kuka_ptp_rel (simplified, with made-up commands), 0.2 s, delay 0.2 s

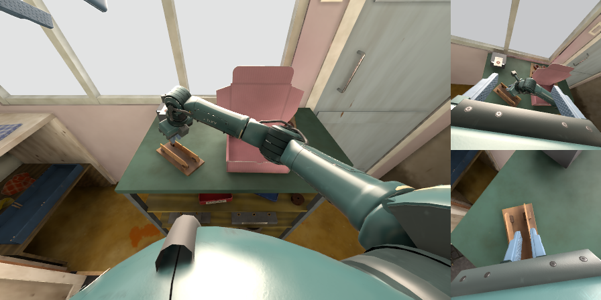R joints 68 1 -63 65 -129 79 17, 592 72 81, 33 25 -91, 62 -78 1, 18. L joints 98 47 -44 115 -97 88 48, 455 140 463, 71 -45 -53, -43 -89 18, 110. Torso joints 386. Base. Head -13 46. Camera 108 -18 475, 68 -16 -72, -23 -97 0

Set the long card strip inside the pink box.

R: PTP_REL {A1 -0.21, A2 -0.02, A3 0.00, A4 -0.36, A5 -0.14, A6 -0.50, A7 0.00}
